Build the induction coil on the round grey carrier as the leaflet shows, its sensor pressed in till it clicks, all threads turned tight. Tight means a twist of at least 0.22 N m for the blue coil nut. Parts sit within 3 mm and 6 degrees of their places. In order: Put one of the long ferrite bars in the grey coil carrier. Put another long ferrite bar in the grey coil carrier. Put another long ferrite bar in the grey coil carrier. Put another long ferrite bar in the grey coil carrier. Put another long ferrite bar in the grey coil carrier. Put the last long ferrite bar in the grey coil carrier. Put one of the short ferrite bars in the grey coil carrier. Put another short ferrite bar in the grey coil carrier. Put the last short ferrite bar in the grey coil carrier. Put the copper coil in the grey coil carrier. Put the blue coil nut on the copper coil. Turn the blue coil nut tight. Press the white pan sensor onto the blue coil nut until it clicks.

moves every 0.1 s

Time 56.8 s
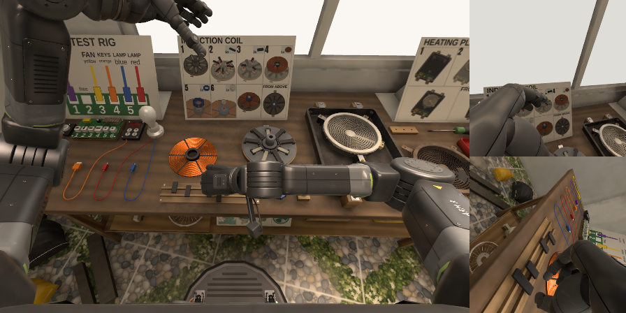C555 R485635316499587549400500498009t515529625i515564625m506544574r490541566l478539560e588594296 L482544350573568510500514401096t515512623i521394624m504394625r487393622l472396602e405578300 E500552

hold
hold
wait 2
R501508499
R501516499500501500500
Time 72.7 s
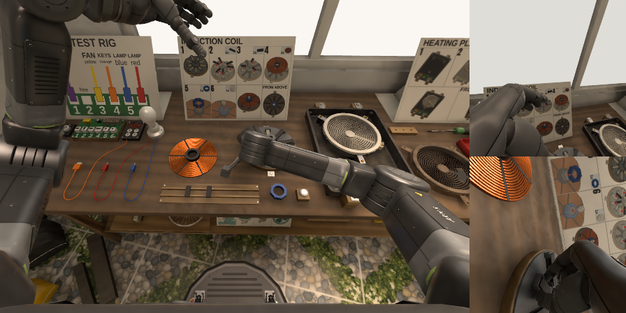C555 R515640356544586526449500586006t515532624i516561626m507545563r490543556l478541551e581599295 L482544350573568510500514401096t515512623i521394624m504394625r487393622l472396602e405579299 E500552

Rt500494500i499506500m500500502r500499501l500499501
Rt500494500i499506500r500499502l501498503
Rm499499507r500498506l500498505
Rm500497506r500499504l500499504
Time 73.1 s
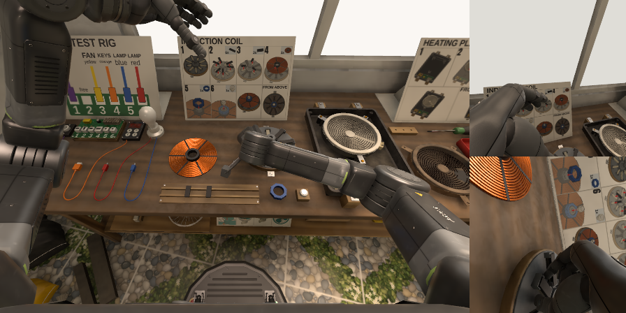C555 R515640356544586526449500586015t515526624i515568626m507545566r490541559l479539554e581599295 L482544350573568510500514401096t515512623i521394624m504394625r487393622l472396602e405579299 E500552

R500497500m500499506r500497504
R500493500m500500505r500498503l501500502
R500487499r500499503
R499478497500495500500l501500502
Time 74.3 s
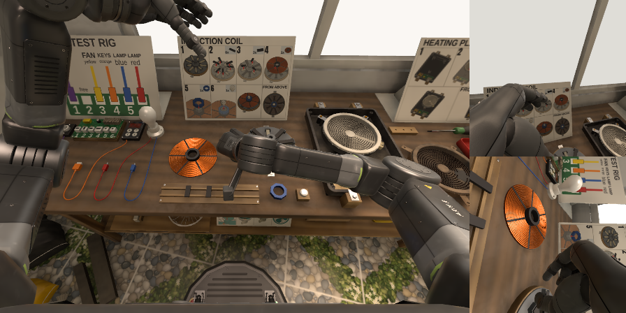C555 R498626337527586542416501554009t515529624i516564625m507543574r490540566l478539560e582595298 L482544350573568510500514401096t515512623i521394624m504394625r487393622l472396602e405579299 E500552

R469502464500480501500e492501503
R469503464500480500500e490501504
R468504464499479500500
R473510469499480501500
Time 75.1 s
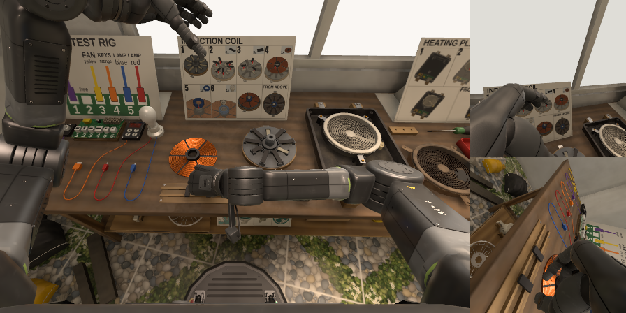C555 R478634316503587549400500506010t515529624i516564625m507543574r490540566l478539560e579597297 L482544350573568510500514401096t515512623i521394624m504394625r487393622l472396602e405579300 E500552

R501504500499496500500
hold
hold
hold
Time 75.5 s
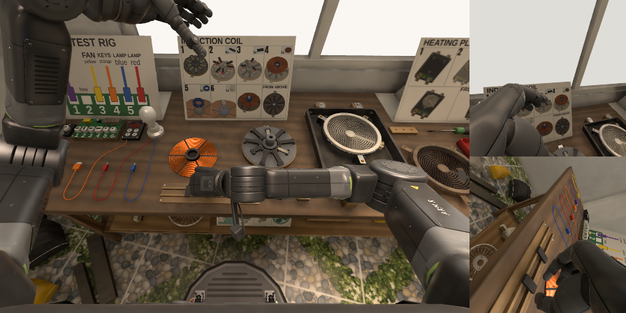C555 R478636316500587549400500500010t515529624i516564625m507543574r490540566l478539560e580597297 L482544350573568510500514401096t515512623i521394624m504394625r487393622l472396602e405579300 E500552

R500508499
R499517500
R498520499
R499514499t500502500i500498500
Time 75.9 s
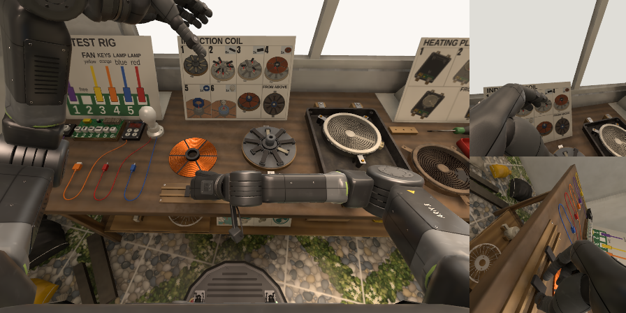C555 R477642316500587549400500500010t515529624i516564625m507543574r490540566l478539560e579599296 L482544350573568510500514401096t515512623i521394624m504394625r487393622l472396602e405579300 E500552

R500508499t500505500i500496500
hold
R501500499t500504500i500496500
Rt500499500i500499500
Rt500503499i500496499m500500499r500500499l500500499
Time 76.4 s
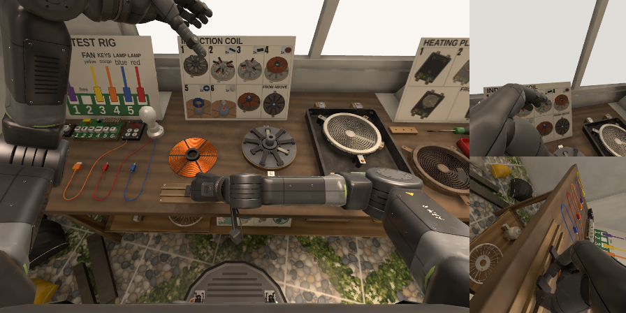C555 R477644316500587549400500500004t515532624i515561626m507543574r490540566l478539560e579600295 L482544350573568510500514401096t515512623i521394624m504394625r487393622l472396602e405579300 E500552

Rt501508497i502492497m500500497r500500497l501500497
Rt501511497i502490497
R500496499m500500497r500500497l501501497
R500490499m500500497r500500497l501500497
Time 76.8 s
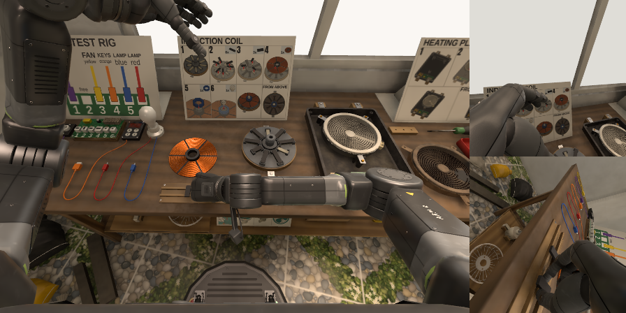C555 R477643316500587549400500500002t515534624i516559625m507543571r491540563l479540556e579600295 L482544350573568510500514401096t515512623i521394624m504394625r487393622l472396602e405579300 E500552

R501481500501497500500i501490496m500500497l500500498
R504471501501492500500m500500497r499500497l500500498
R513465507500487500500
R527464515500483500500t501510497i501491497m500500497r500501497l500501498
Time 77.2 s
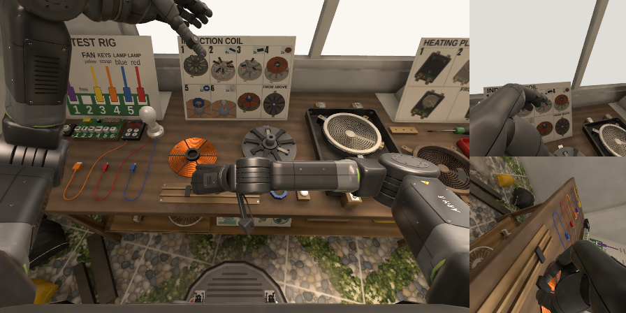C555 R480632318494587549401500488002t515534624i516559625m507543567r490540559l479540554e583593299 L482544350573568510500514401096t515512623i521394624m504394625r487393622l472396602e405579300 E500552

R541472523499482500500
R550483528499482500500m500500497r500501498l500501498
R552493531499483500500
R552497532500483500500
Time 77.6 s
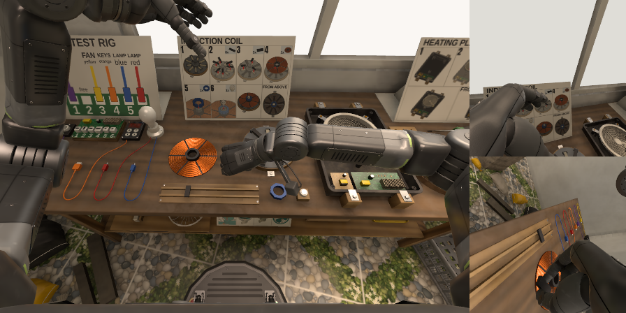C555 R498627329483587546407501464002t515534624i516559625m507544564r490541557l478541552e600575297 L482544350573568510500514401096t515512623i521394624m504394625r487393622l472396602e405579299 E500552

R551497532500483500500m500501499r500501499l500501499
R551497531500483500500
R552497531500482500500
R553497531500482501500r499502499
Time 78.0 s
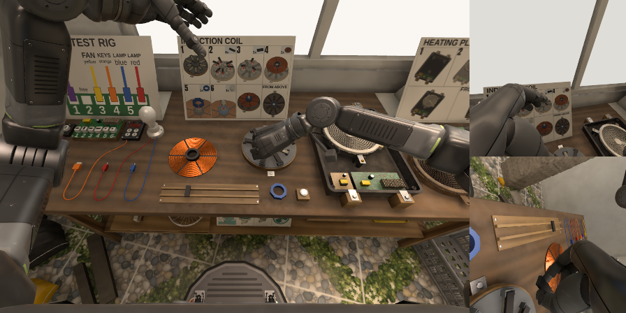C555 R518626342473587541418500443003t515534624i516559625m507545563r490542556l478542551e608572291 L482544350573568510500514401096t515512623i521394624m504394625r487393622l472396602e405579299 E500552

R551498531500482501500e499502500
R552501531500482500500e493500507
R545506528500482499500e485501513
R533517521500482499500e479507516
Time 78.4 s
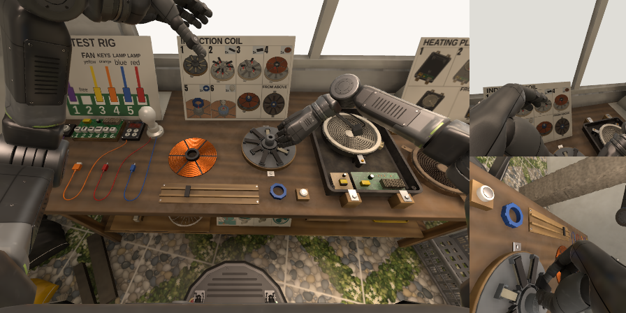C555 R537627354463587532434499425003t515534624i516559625m507545563r490543556l478542551e606573293 L482544350573568510500514401096t515512623i521394624m504394625r487393622l472396602e404579299 E500552

R519524512500483499500e476509517
R509524505500484499500
R502515501500488499500
R499507499
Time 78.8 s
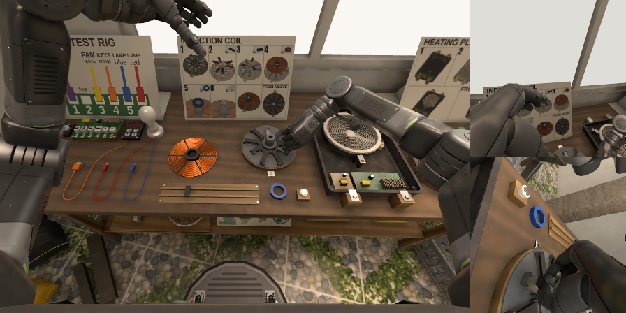C555 R540635356457587525449499414003t515534624i516559625m507545563r490543556l478542551e598576298 L482544350573568510500514401096t515512623i521394624m504394625r487393622l472396602e405579299 E500552

hold
hold
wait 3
R499499499
R499500499
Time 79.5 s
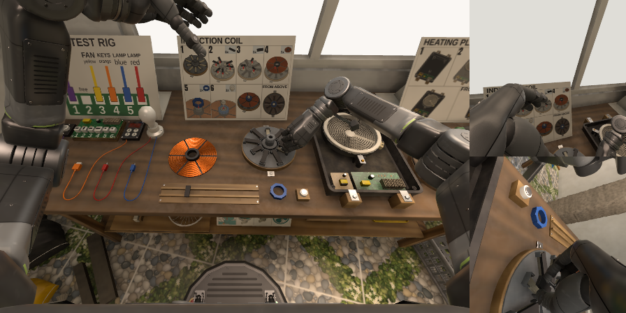C555 R540636356457587524449499414003t515534624i516559625m507545563r490543556l478542551e597576298 L482544350573568510500514401096t515512623i521394624m504394625r487393622l472396602e405579299 E500552

hold
R499499499
hold
hold
R500503499
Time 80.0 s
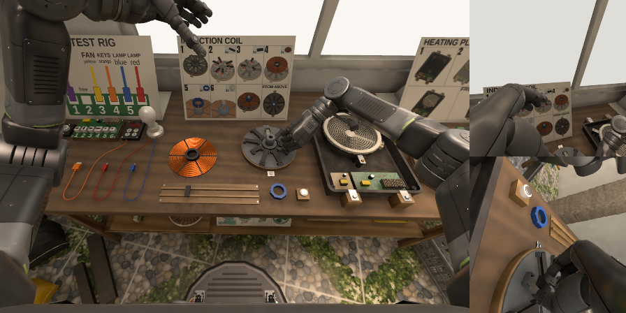C555 R540636356457587524449499414003t515534624i516559625m507545563r490543556l478542551e597576298 L482544350573568510500514401096t515512623i521394624m504394625r487393622l472396602e405579299 E500552

R500508499
R500510499
R500507499t501508498i501493498
R500504499t500503499i500498499
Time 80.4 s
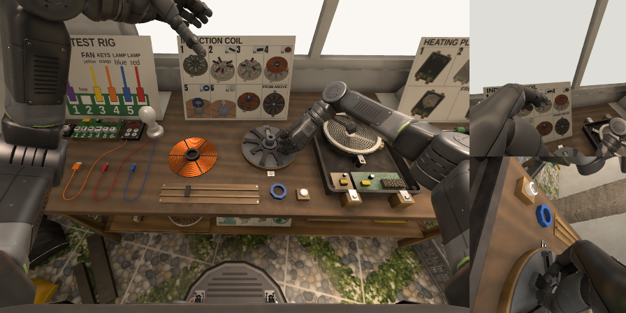C555 R540639356457587524449499414003t515534624i516559625m507545563r490543556l478542551e596578298 L482544350573568510500514401096t515512623i521394624m504394625r487393622l472396602e405579299 E500552

R499502499t500499500i500501500
R499501499t500498500i500501500
Rt500498500i500501500
Rt500498500i500502500
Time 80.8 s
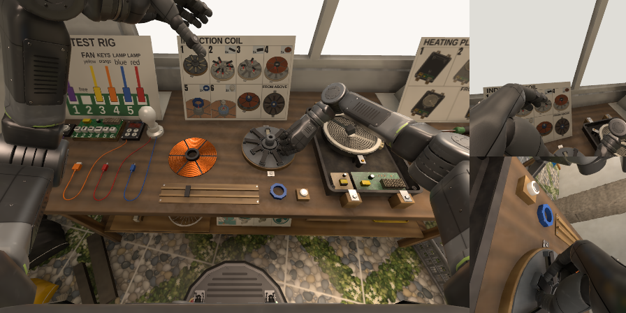C555 R540640356457587524449499414006t515531624i516561625m507545563r490543556l478542551e596578298 L482544350573568510500514401096t515512623i521394624m504394625r487393622l472396602e405579299 E500552

Rt500495500i500505500m500500502r500499501l500499501
Rt500495500i499505500m500499505r500499502
R500498499t500496500i499504500m500499504r500498506l501498505
R500494499i500503500m499499506r500499504l501499504
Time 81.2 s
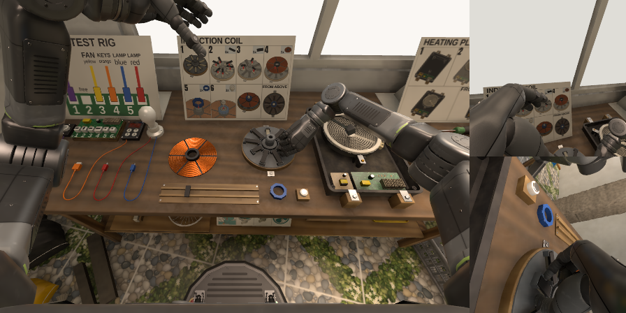C555 R540640356457587524449499414014t515526624i515567625m507543568r490541560l478540554e596578298 L482544350573568510500514401096t515512623i521394624m504394625r487393622l472396602e405579299 E500552

R500488499t500499500m499500505r500499507l501499506
R498478498501505500500m499500505
R494469496501511500500t500501500m500501504r500499504l500499503
R481466489501514500500t500503500i499497500e523485488
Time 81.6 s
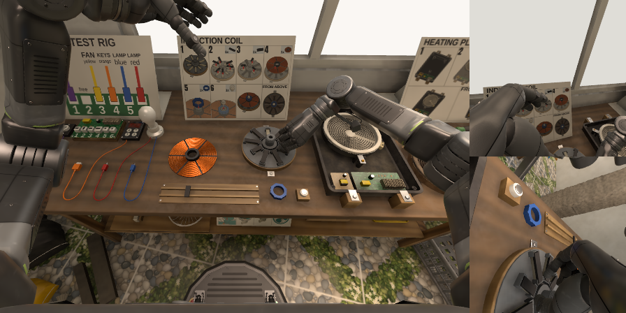C555 R539631355460587529441500419014t515526624i515569625m506543574r490540566l478539559e600576296 L482544349573568510500514401096t515512623i521394624m504394625r487393622l472396602e405579299 E500552

R465471481500515500500e518487490
R452483475500515500500i500496500e511493493
R447493473500515501500t500502500i500498500e504498497
R446500472500515501500t500499500i500500501
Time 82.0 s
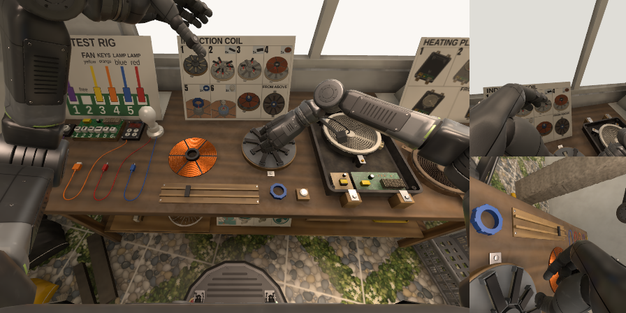C555 R521626346467587537426501433010t515529624i515565625m506544575r490540566l478539559e606572294 L482544350573568510500514401096t515512623i521394624m504394625r487393622l472396602e405579299 E500552

R446501473501515501500t500501500i500498500
R445501473501515501500t501506499i501493498m500500498r500500499l501501499
R445501473501515501500t500501501i500499500m500499500r501500500l501500500
R444501472501515500500t500499501r500500501
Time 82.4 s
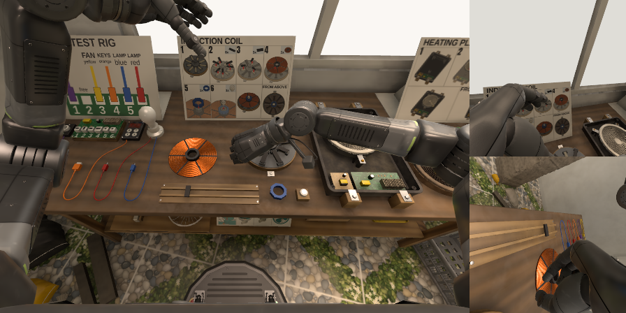C555 R500627336475587544414501450006t515531624i515563625m506543574r490540566l479539559e601571297 L482544350573568510500514401096t515512623i521394624m504394625r487393622l472396602e405579299 E500552

R444502471500515500500m500500501r500500501l500500501
R444501471500515501500t500499500
R445502472500516501500
R445502473501516501500
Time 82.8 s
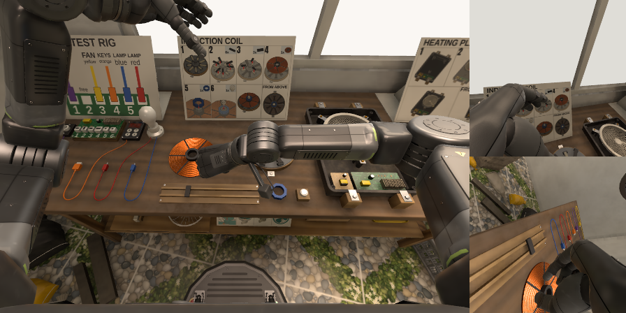C555 R478628325485587548405501468009t515530625i515564626m506543574r490540566l479539560e587574305 L482544350573568510500514401096t515512623i521394624m504394625r487393622l472396602e405579299 E500552

R446503474501516501500
R454509477501516501500
R464516482501516501500
R480520489501516500500
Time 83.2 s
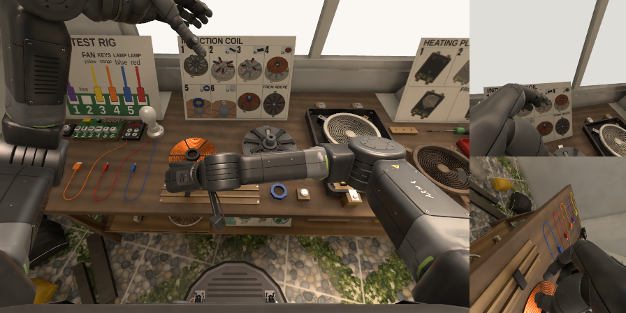C555 R462632317494586551401500489009t515530625i515564626m506543574r490540566l479539560e568588306 L482544350573568510500514401096t515512623i521394624m504394625r487393622l472396602e405579300 E500552

R492518495501514500500
R499512499501509500500
hold
R501501500500501500500
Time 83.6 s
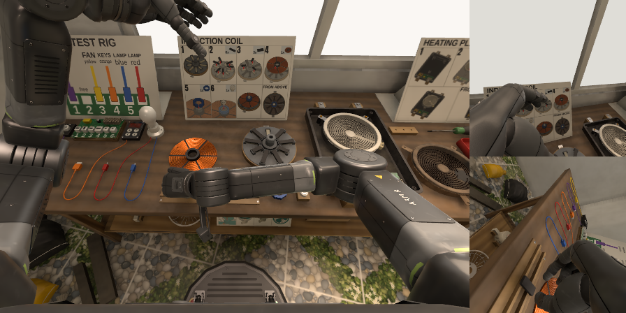C555 R461636317500586552400500500009t515530625i515564626m506543574r490540566l479539560e562595303 L482544350573568510500514401096t515512623i521394624m504394625r487393622l472396602e405579300 E500552

hold
hold
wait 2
R502499499
R503499499
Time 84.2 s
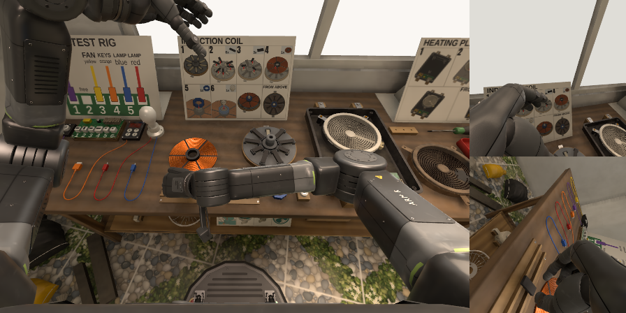C555 R461637316500586551400500500009t515530625i515564626m506543574r490540566l479539560e562595303 L482544350573568510500514401096t515512623i521394624m504394625r487393622l472396602e405579300 E500552

hold
hold
hold
R501507499
R501515499
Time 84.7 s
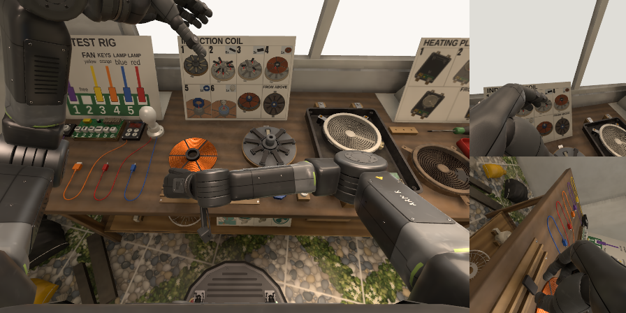C555 R461639316500586551400500500009t515530625i515564626m506543574r490540566l479539560e563595303 L482544350573568510500514401096t515512623i521394624m504394625r487393622l472396602e405579300 E500552

R501518499
R501514499t500504500i500496500e500504497
R501509499t500506500i501494500
Rt500506500i501493500
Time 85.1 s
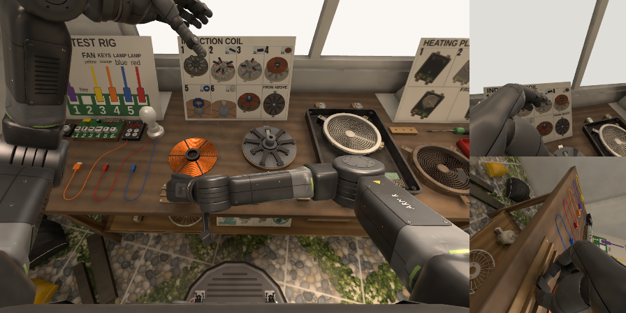C555 R461644317500586551400500500005t515533625i515561626m506543574r490540566l479539560e563598301 L482544350573568510500514401096t515512623i521394624m504394625r487393622l472396602e405579300 E500552

Rt500501500i500497500
Rt501505498i501494498m500500499r500500499l500500499
Rt501510496i501490496m500500497r500500497l500500498
Rt501513496i502488496l501500497
Ri502489496m500500497r500500497
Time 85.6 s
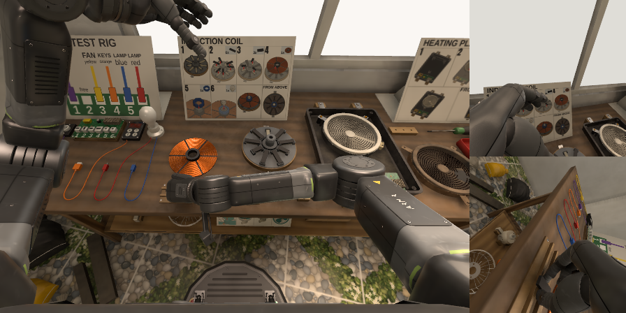C555 R461644316500586551400500500002t515534624i516559626m506544572r490540564l479539558e563598301 L482544350573568510500514401096t515512623i521394624m504394625r487393622l472396602e405579299 E500552

R500496499m500500497r500500497l501501497
R500491499m500500497r500500497
R501481500m500500497r500500497l500500498
R503471501t502511496m500500497r500500497l500500498
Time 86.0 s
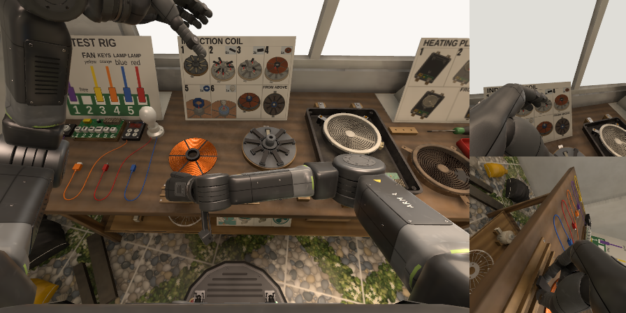C555 R461641316500586551400500500002t515534624i516559625m507544569r490540560l479540555e563597302 L482544350573568510500514401096t515512623i521394624m504394625r487393622l472396602e405579299 E500552

R511465508
R521465516m500500497r500501498l500501498
R531473526
R538484531m500500497r500501498
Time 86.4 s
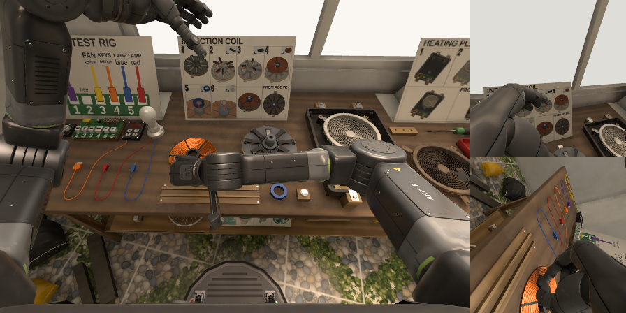C555 R468628323500586551400500500002t515534624i516559625m507544565r490541558l479541552e570588305 L482544350573568510500514401096t515512623i521394624m504394625r487393622l472396602e405579300 E500552

R541493534
R543497535m500501498r499501499l500501499e539481495
R542498535e536480494
R542498535
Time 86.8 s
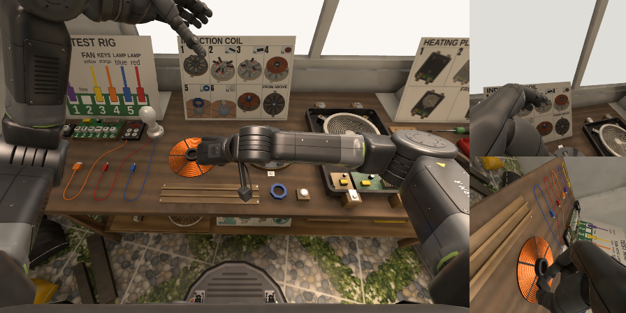C555 R484627336500586551400500500003t515534624i516559625m507545563r490542557l478541551e585581303 L482544350573568510500514401096t515512623i521394624m504394625r487393622l472396602e405579299 E500552

R542497535r500502499
R542497535
R542498534
R541497534
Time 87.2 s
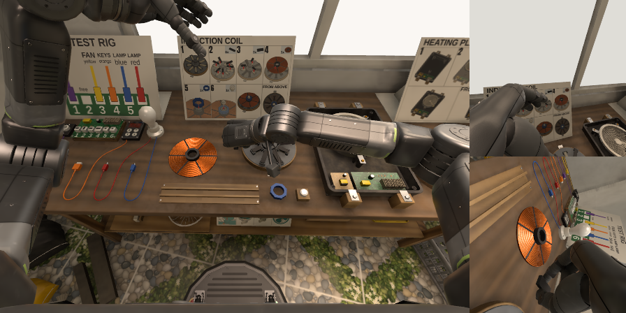C555 R500626351500586551400500500003t515534624i516559625m507545563r490543556l478542551e596574300 L482544350573568510500514401096t515512623i521394624m504394625r487393622l472396602e405579299 E500552

R541497534
R541497535
R542499535
R541501534
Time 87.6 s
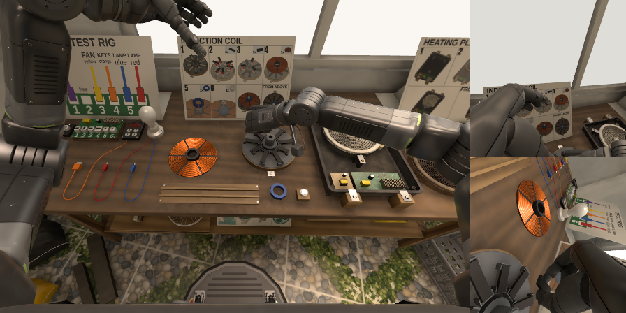C555 R516625365500586551400500500003t515534624i516559625m507545563r490543556l478542551e602570297 L482544350573568510500514401096t515512623i521394624m504394625r487393622l472396602e405579299 E500552

R536508530
R527519522
R516524513
R507522505
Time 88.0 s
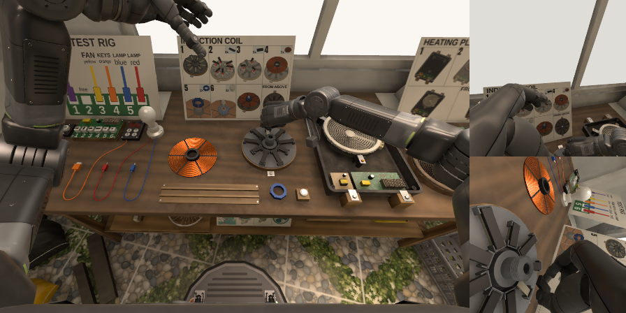C555 R527631375500586551400500500003t515534624i516559625m507545563r490543556l478542551e602574296 L482544350573568510500514401096t515512623i521394624m504394625r487393622l472396602e405579299 E500552

R501514501501501500500e497505501
hold
hold
R500498499
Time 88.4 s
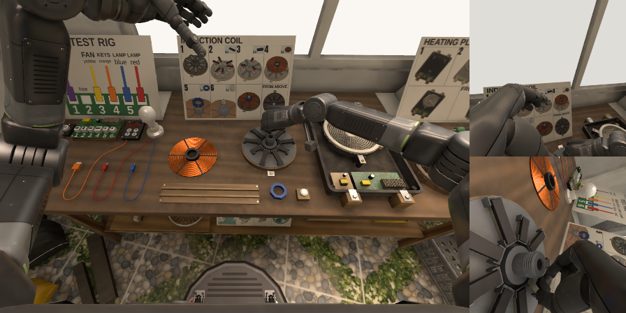C555 R528636376500586551400500501003t515534624i516559625m507545563r490543556l478542551e601575296 L482544349573568510500514401096t515512623i521394624m504394625r487393622l472396602e405578299 E500552

hold
R500500499
R500503499500499500500
R500507498
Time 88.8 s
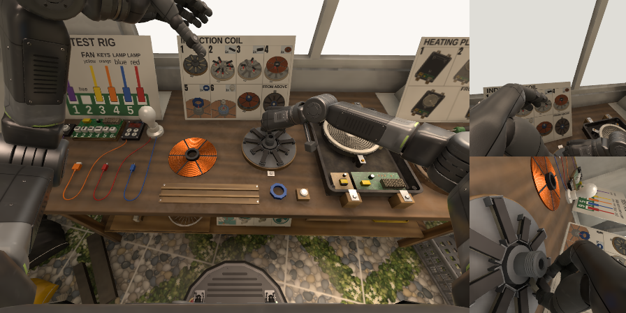C555 R528637376500586551400500500003t515534624i516559625m507545563r490543556l478542551e601575296 L482544350573568510500514401096t515512623i521394624m504394625r487393622l472396602e405578299 E500552

R500509498
R499508499t501508498i501492497
R499505499t500503499i500497499
R500502499t500499500i500501500
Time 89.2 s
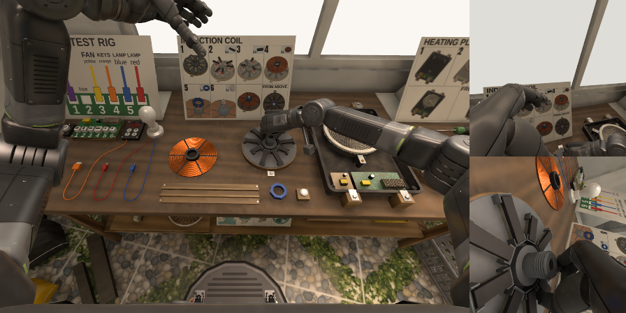C555 R528640375500586551400500500004t515533624i516560625m507545563r490543556l478542551e600577296 L482544350573568510500514401096t515512623i521394624m504394625r487393622l472396602e405578299 E500552

Rt500499500i500501500
Rt500498500i500501500
R500499499t500498500i500502500
Rt500494500i500506500m500500502r500499501l500499501
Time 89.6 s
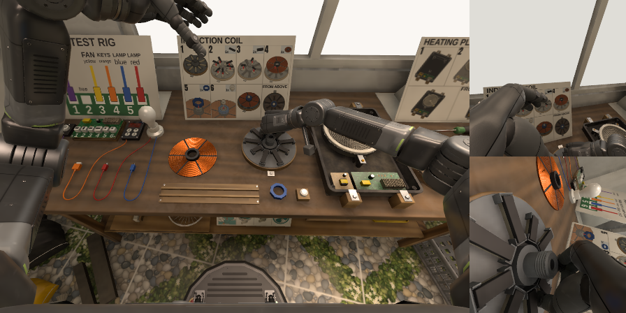C555 R528640375500586551400500500007t515531624i516562626m507545563r490543556l478542551e600577296 L482544350573568510500514401096t515512623i521394624m504394625r487393622l472396602e405578299 E500552

Ri499507500r500499502
Rt500495500m500499507r500498506l501498505
Rm500497506r500499504l501499504
Rt500496501i500502500m500499506r500499507l501498504
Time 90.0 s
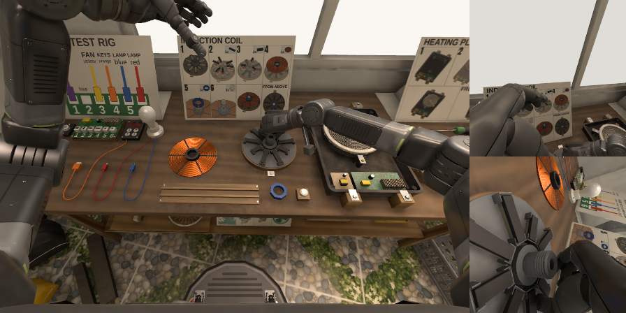C555 R528640375500586552400500500013t515528624i515567625m507543569r490541561l479540555e600577296 L482544350573568510500514401096t515512623i521394624m504394625r487393622l472396602e405578299 E500552

R499500498t501496501i500502500m499500505r500499505l501499503
Rt501496501m499501504r500499503
Rt501496501r500500501
Ri500503500r500500501l500500501
hold
R500497498t502496500
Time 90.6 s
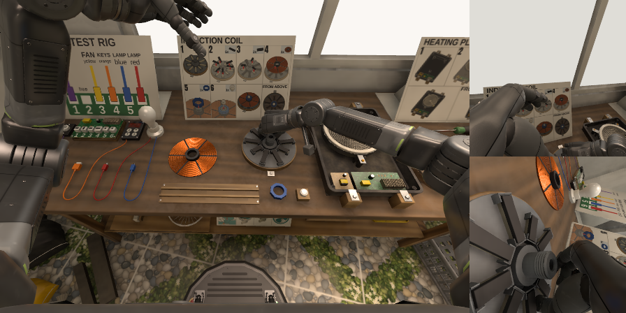C555 R528640376500586552400500500014t514526625i515567625m506543574r490540566l479538559e600577296 L482544350573568510500514401096t515512623i521394624m504394625r487393622l472396602e405578299 E500552

R500491498l500501501
R500483498i500503501
R500475499i500501500
R499471500t500501500i500499500
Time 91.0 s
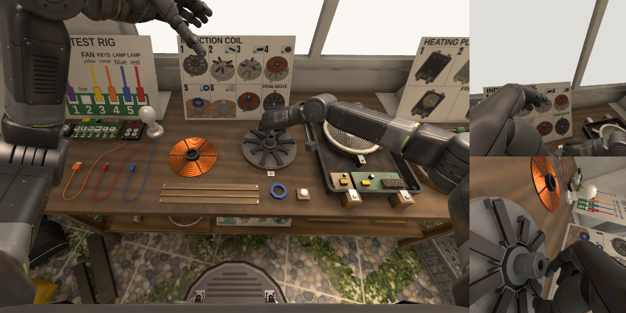C555 R528634375500586552400500500019t516522624i515570625m506544574r490540566l479539560e602575296 L482544349573568510500514401096t515512623i521394624m504394625r487393622l472396602e405578299 E500552

R499470500t499503500
R499470499e503484502
R500470499e503483502
R500476499i500499500
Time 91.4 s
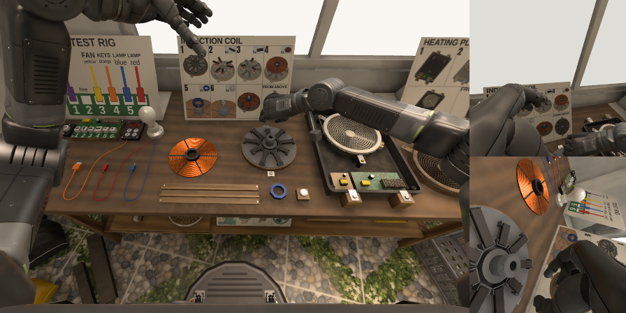C555 R528623375500586552400500500016t515525624i515569625m506544574r490540566l479539560e603569296 L482544350573568510500514401096t515512623i521394624m504394625r487393622l472396602e405579299 E500552

hold
hold
R500499499
hold
R498499498500499500500t500497500i499503500
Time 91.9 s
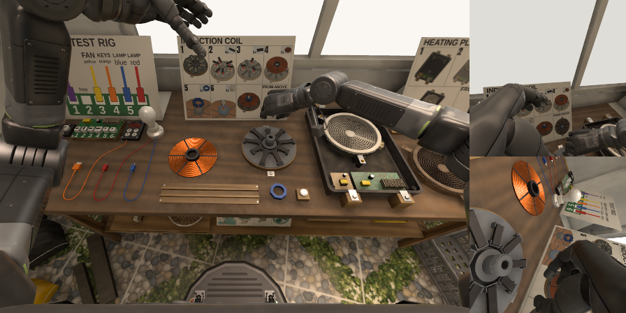C555 R528620375500586551400500500016t515525624i516569625m506543574r490540566l479539560e604567296 L482544350573568510500514401096t515512623i521394624m504394625r487393622l472396602e405579299 E500552

R490498496500498500500t500491500i499508500
R481498493500497500500t500486500i500513500
R468498489500497500500t500487500i500513500
R459498486501497500500
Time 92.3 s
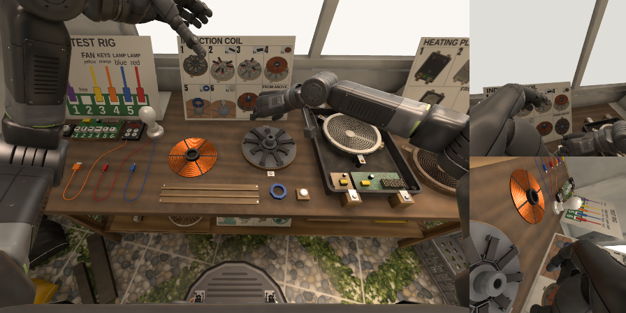C555 R519620372498586551400500496037t515511625i515583625m506544574r490540566l479539560e601568298 L482544350573568510500514401096t515512623i521394624m504394625r487393622l472396602e404579299 E500552

R451498484501497500500e478497515
R448498483501497500500e474496517
R446499482500497500500
R445499481500497500500
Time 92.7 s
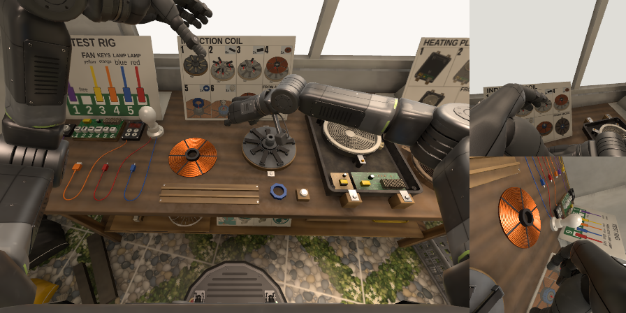C555 R499620366496586552400500492040t515509625i515585625m506544574r490540566l479539560e591567304 L482544350573568510500514401096t515512623i521394624m504394625r487393622l472396602e405579299 E500552

R445499481500496500500
R444499481501496500500
R445499482501497500500
R446501482501497500500e458501512
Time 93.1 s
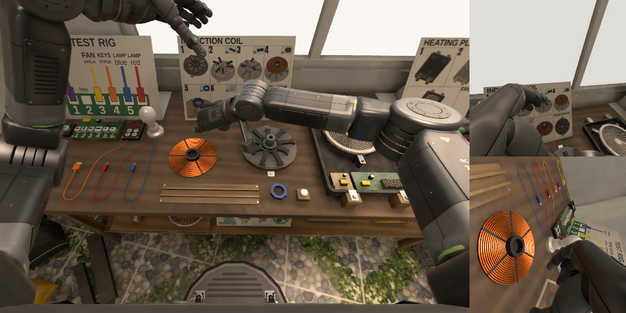C555 R477620359494585552401500488040t515509625i515585625m506544574r490540566l479539560e577568310 L482544350573568510500514401096t515512623i521394624m504394625r487393622l472396602e405579299 E500552

R448508483501497500500
R453518484501496500500
R467528488500496501500
R483532493500497501500
